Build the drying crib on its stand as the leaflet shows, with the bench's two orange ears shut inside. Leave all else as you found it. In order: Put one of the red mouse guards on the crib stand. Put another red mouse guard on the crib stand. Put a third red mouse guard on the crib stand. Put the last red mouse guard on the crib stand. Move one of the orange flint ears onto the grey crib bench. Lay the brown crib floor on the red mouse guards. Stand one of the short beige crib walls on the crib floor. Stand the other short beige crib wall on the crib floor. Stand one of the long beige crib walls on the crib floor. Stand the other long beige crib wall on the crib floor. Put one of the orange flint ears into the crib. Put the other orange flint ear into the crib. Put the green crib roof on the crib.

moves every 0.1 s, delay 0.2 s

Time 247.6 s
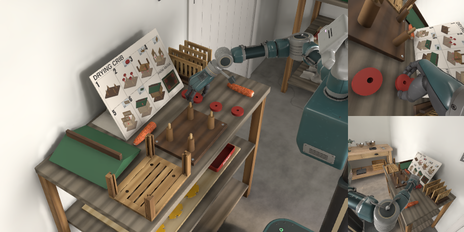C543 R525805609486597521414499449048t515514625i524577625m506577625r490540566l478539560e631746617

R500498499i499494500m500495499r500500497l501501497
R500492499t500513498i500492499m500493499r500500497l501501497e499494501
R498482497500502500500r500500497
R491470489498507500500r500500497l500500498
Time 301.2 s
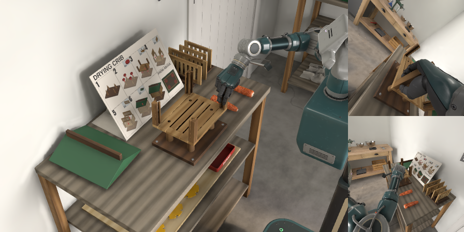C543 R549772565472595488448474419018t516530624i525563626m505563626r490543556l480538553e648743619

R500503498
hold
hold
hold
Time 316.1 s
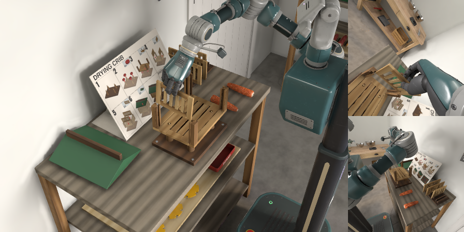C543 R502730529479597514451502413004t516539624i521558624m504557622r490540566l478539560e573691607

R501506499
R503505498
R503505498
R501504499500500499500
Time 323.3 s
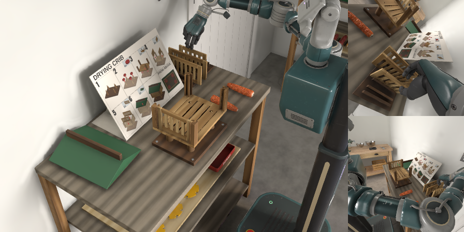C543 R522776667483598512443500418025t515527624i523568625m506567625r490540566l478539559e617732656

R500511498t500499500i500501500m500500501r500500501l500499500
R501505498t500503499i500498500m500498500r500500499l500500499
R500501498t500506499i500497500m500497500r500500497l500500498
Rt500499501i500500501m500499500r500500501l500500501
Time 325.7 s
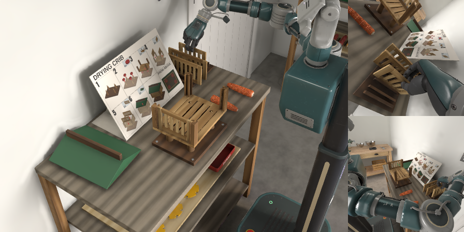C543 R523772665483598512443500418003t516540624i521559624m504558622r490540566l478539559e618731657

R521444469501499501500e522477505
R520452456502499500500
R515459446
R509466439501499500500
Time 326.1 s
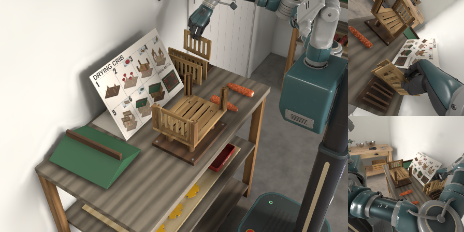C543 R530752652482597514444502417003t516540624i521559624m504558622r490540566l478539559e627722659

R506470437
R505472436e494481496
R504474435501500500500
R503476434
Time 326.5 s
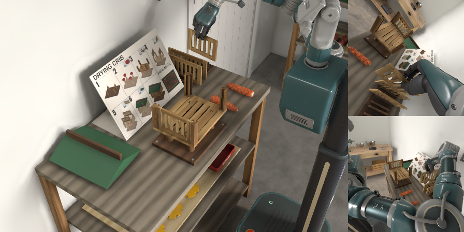C543 R532741631482597515445502417003t516540624i521559624m504558622r490540566l478539559e628716658

R502477433501499500500
R502476433e478477488
R502477434e476474485
R502479437500499500500e476474483
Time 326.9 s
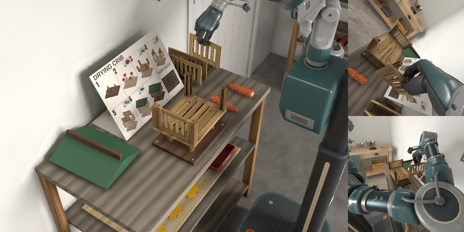C543 R532730601482597516445504417003t516540624i521559624m504558622r490540566l478539559e620707654

R502482442e476477482
R502490451e480482484
R502498460501500501500
R501506475
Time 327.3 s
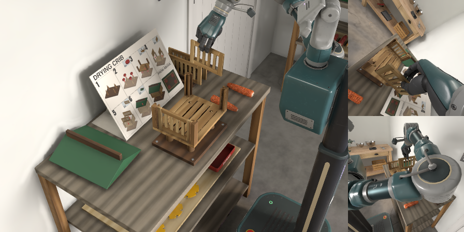C543 R533725580481597517446504416003t516540624i521559624m504557622r490540566l478539559e611697647

R501509488500500500500
R500507497
hold
hold
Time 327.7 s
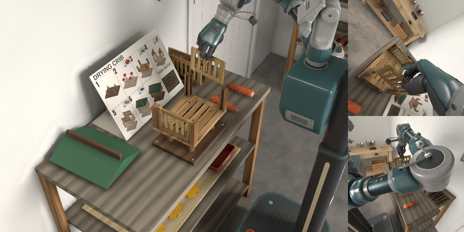C543 R533727575481597517445504416003t516540624i521559624m504557622r490540566l478539559e608696645

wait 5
R501500498
R501502498500498501500
R502503499500496502500
R502504500500496502500
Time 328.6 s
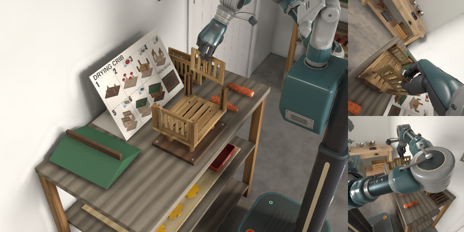C543 R533728575481597517446504416003t516540624i521559624m504557622r490540566l478539559e608696646

R502504499500496502500
R502505498500496501500
R501505498500496501500
R501505499
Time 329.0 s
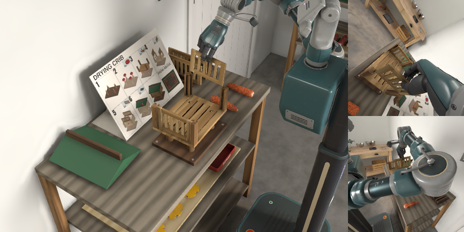C543 R533729576477596515451502413003t516540624i521559624m504557622r490540566l478539559e609699647

R500505499
R501505499
R501505498
R502505498
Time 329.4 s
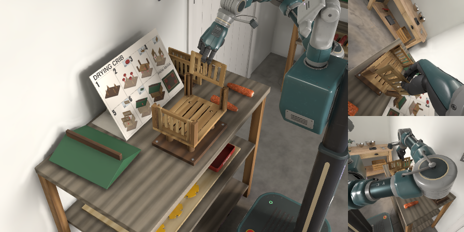C543 R533732576477596515453502412003t516540624i521559624m504557622r490540566l478539559e609700648

R502505497
R501504498499500499500
R499504499
R498504500498500498500
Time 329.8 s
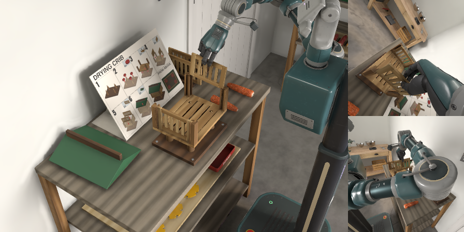C543 R534734575477596514453502412003t516540624i521559624m504557622r490540566l478539559e609701648

R498504500498500497500
hold
hold
R500500498
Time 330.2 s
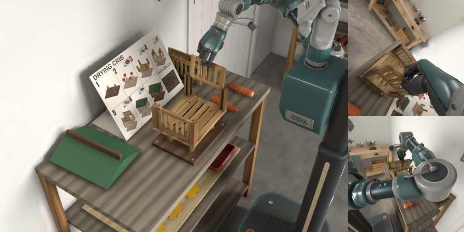C543 R533735576480597512453501412003t516540624i521559624m504557622r490540566l478539559e608703649

hold
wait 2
R500505499
R500512499500500499500
R500523499499500499500e500509503
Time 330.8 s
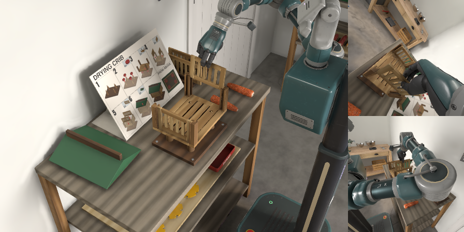C543 R533736576480597512453501412003t516540624i521559624m504557622r490540566l478539559e608703649

R499530499499500498500e500514505
R499536500499500498500e499518505
R499536500499500498500e498518504
R499531500e500515504
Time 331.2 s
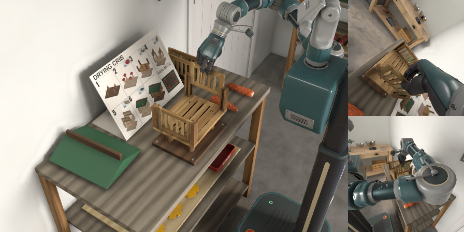C543 R532749577483598511453501412003t516540624i521559624m504557622r490540566l478539559e607708650

R500525499499499499500e499512502
R500518499e500510502
R500512499499500499500e499508501
hold
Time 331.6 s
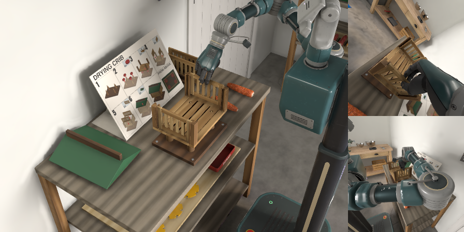C543 R532758577484598509453501411003t516540624i521559624m504557622r490540566l478539559e607713651

hold
hold
Rt500505498i500497499m500498499
R500499499t501500500i500499500m500499500
R500498499t500499500i500501500m500501500
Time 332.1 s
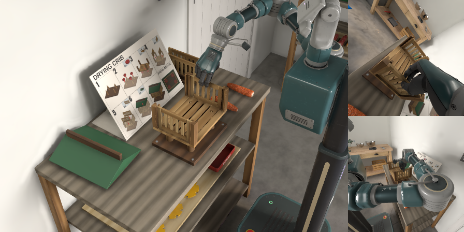C543 R532759577485598509453500412004t516540624i521559624m504557622r490540566l478539559e607714651

R500497499t500499500i500502500m500502500
R500491498t500498500i500503500m500503500
R500483500t500497500i500503500m500503500
R498476512501501500500t499489500i501508500m500508501
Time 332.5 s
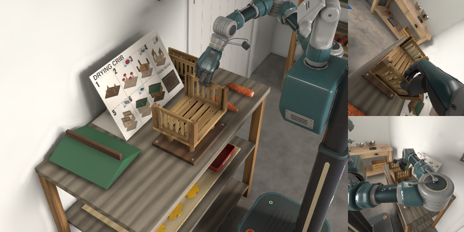C543 R532757577484598509453500412009t516537624i521562624m504560623r490540566l478539559e607714651

R495476528t499489500i502507501m501508502
R492490546500502501500i502505501m502505502
R490508558500503501500i502501501m502502501e523515512
R488520565500504501500t500498501m502501501e522518511
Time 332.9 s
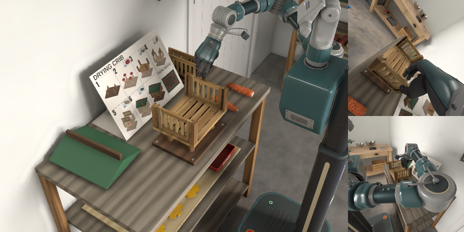C543 R530750587484598509452501412026t515527624i522569625m505568624r490540566l478539559e612713653

R487520565501503500500
R486518564501503500500t500499500
R485515564501503501500
R484513565501503501500
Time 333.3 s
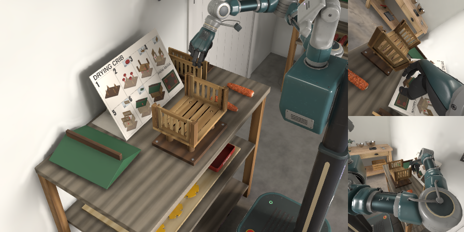C543 R526757614484598510448500415029t515525625i524569625m506569625r490540566l478539559e619720657

R484512566501503501500e498511500
R484511564501503501500e492507498
R485512560501503501500e488505496
R487516549
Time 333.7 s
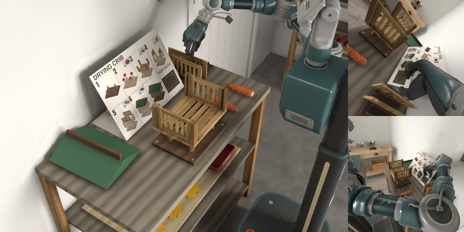C543 R520763641483598511445500417029t515525624i524569625m507569625r490540566l478539559e618725657

R490518537501502501500
R495518520
R499515507
R500509499
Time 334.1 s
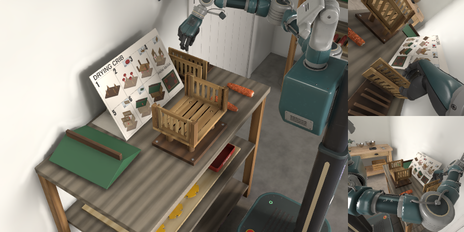C543 R516771657483598511443499418029t515525624i524569625m507569625r490540566l478539559e614729655

hold
hold
hold
hold
hold
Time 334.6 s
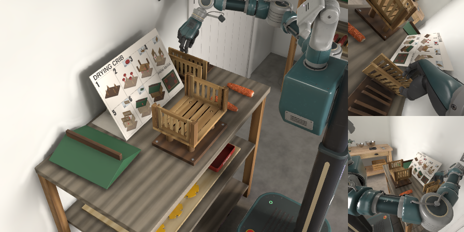C543 R516772657483598512442500418029t515525624i524569625m507569625r490540566l478539559e614730655

hold
R501506499e499499500
R501513499t500505499i500498499m500498499
R501521498t500502500i500498500m500498500
R501524498500499500500i500499500m500499500
R501518499t500504499i500498500m500498499r500501499l501500499
R500511499t500499500i500501500m499500500r500500501l501500500
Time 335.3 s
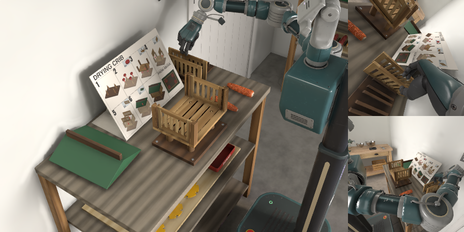C543 R516779657483598512443500418025t515527624i524567625m506567625r490540566l478539559e614732655

R500505498501500500500t500503500i500499500m500498500r499500500
Rt500499501m500500501r500500501l500500501
Rt500501500
Rt501506499i500497500m500497499r500500498l500500498
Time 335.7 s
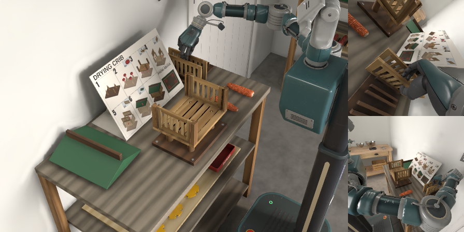C543 R516783657483598512443500418023t515529624i524567625m506566625r490540566l479539559e614734655

Rt500499500i500499500m500499500r499500500l501500500
Rt500504500i498498500m499496499r500500501l500500501
Rt500504500i498496499m499495498r500500501l500500501
Rt500505500m499495498
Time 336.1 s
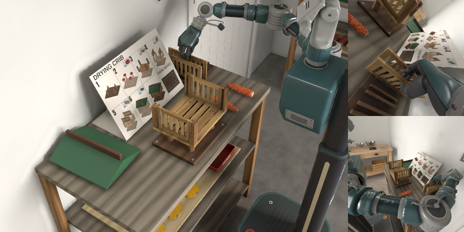C543 R516783657483598512443500418019t515531624i524565625m506564625r490540565l479539559e614734655

Rt500505500i500496499m499495498
Rt501505499i500496499m499496498
Rt501506499i500496499m499496498
Rt501506499i499496499m499496498
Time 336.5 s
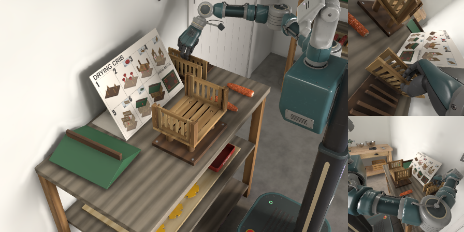C543 R516783657483598512443500418008t515536624i522560624m505558623r490540566l479539560e614734655

Rt500506499i499497499
Rt499506499i499497499m500496499
Rt499507498
Rt500508498i500497500m501496499
Rt500508498m501496498
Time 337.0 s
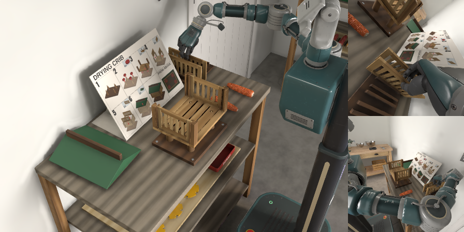C543 R516782657483598512443500418004t515538624i521558624m504557623r490540566l479539560e614734655

hold
R501498499
R501490499
R501477498
R500458496500501500500
R501443493500503500500e499473500
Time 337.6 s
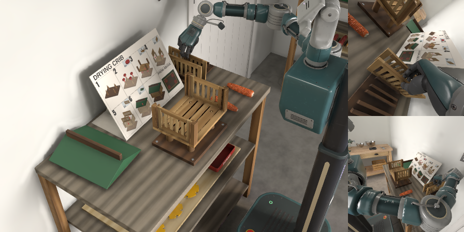C543 R516779657483598512443500418004t515538624i521558624m504557622r490540566l479539560e614732655

R504435486500507500500e506467501
R508434479501512499500e512465501
R512437469501517499500e518466501
R513441461501522499500
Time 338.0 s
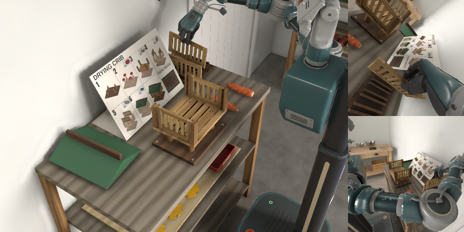C543 R517755653484598514436501423004t515538624i521558624m504557622r490540566l479539560e617720656

R512451453500525499500
R508460447500527499500
R501469443500528499500
R494474440501529500500
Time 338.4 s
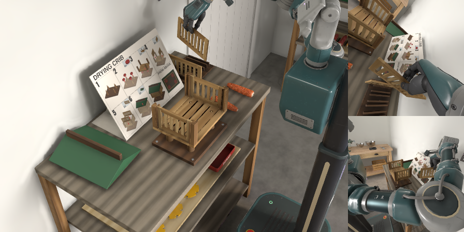C543 R522735636491598519415502448004t515538624i521558624m504557622r490540566l479539560e623706655

R487481438501529499500e472459474
R483485436500529499500e464457465
R480489434500528499500
R477492433501528500500
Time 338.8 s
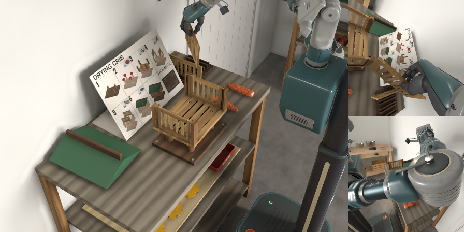C543 R516726609501597522401504490004t515538624i521558624m504557622r490540566l479539560e613690645

R475493433501528500500
R474495434501529500500e450476431
R475496436501527500500e454483427
R477497440501525500500e454500433
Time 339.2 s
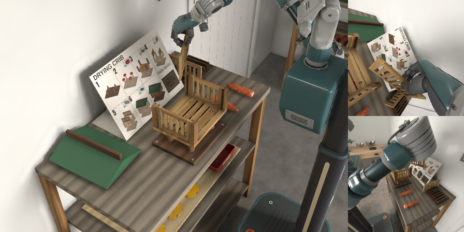C543 R507724587509597522403504523004t515538624i521558624m504557622r490540566l479539560e593678622

R481502450500520500500e457518448
R486509462500516500500e466522461
R492513479500509500500
R498512491500504500500
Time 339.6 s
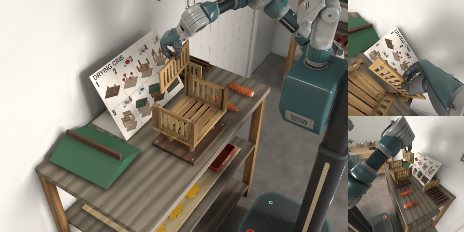C543 R499725566516597519414504551004t515538624i521558624m504557622r490540566l479539560e576681599

R501508499
hold
hold
hold
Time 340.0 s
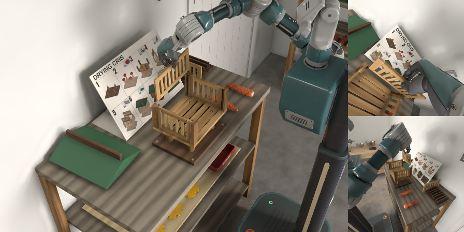C543 R498728564517597518416504554004t515538624i521558624m504557622r490540566l479539560e574683597

hold
hold
R502500500
hold
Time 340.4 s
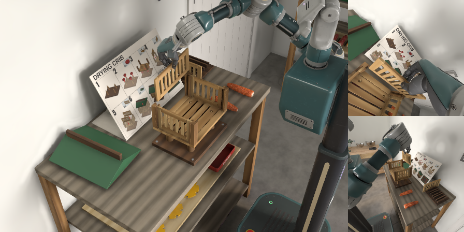C543 R498728564516597518416504554004t515538624i521558624m504557622r490540566l479539560e574683597

hold
hold
hold
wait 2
R501500499
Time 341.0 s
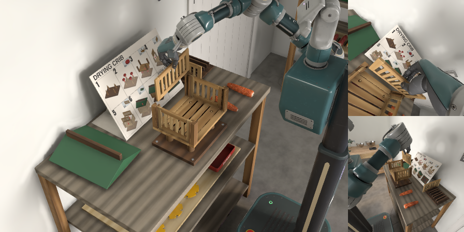C543 R498728564516597518416504554004t515538624i521558624m504557622r490540566l479539560e574683597

R501502498499500501500
R501504497
R501505497
R501505498e496508503
R501505499e495511505
R501505499e496510505
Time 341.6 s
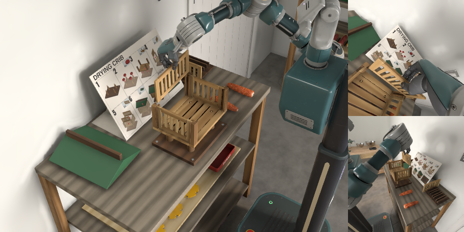C543 R498730563516597517416504554004t515538624i521558624m504557622r490540566l479539560e574685598

R500505499
R500505498
R501505498499500501500
R502505499
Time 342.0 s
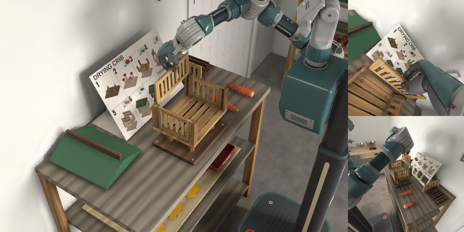C543 R498732563516597517416504554004t515538624i521558624m504557622r490540566l479539560e572687599

R502504501498500502500
R502503502
R502501501498500501500
hold
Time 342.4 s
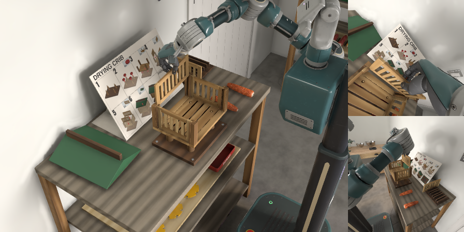C543 R498734563514598515416504554004t515538624i521558624m504557622r490540566l479539560e572688601

R501500499
hold
hold
hold
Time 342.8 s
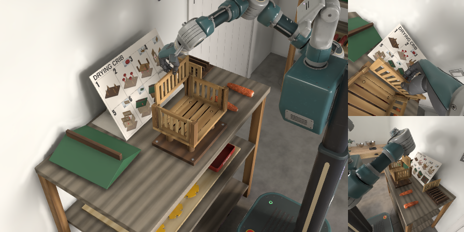C543 R498735563514598514416504554004t515538624i521558624m504557622r490540566l479539560e573688602

R501505499
R501512500
R502523500
R502530501499500501500e493523512
R502535501e492527513
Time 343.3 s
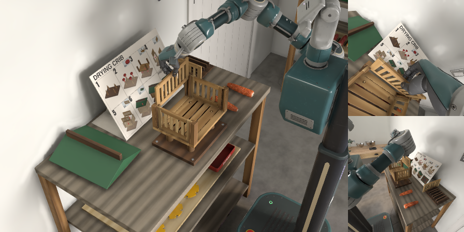C543 R498739564513598514416504554004t515538624i521558624m504557622r490540566l479539560e572691603

R502535501e493526511
R502531500e494523508
R502525499499500501500e494525508
R501518500e497518507
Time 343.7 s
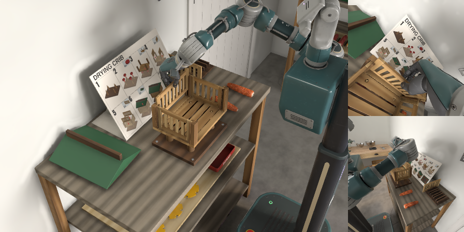C543 R499753564513598513416504553004t515538624i521558624m504557622r490540566l479539560e569701607

R502511500e498511504
R501505500
R501501499
hold
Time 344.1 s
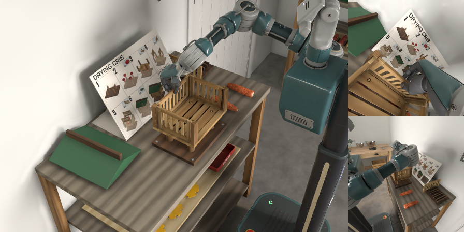C543 R499759564512599512416503553004t515538624i521558624m504557622r490540566l479539560e568706609

hold
Rt500504499i500498499m500498499
R501498499t499500500i500499500m500499500
Rt500499500i500501500m500501500
R501497499t500498500i500502500m500502500
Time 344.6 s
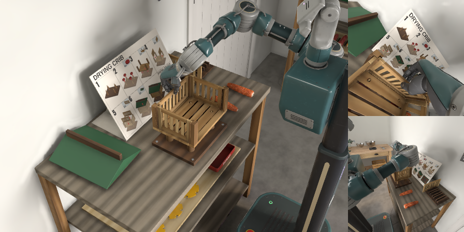C543 R499759564512599512416504553004t515538625i521558624m504557622r490540566l479539560e568706609

R501491500t500498500i500503500m500503500
R501483502500499500500t500497500i500503500m500503500
R501473511500494500500t500489500i500509501m500510502
R502470524500487500500i501508501m501509502
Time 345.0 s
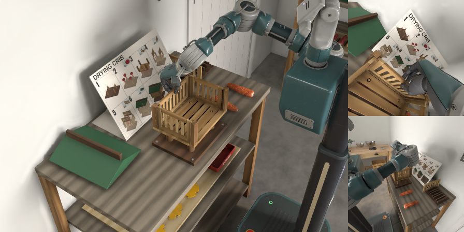C543 R499756564512599512416503553009t515535625i521560624m504559622r490540566l479539560e568704609

R503482542500479501500i502505501m502507502
R504500555501472501500m502502501e534510557
R504512561501469501500i501500500e540519560
R505515561501468501500e543524556
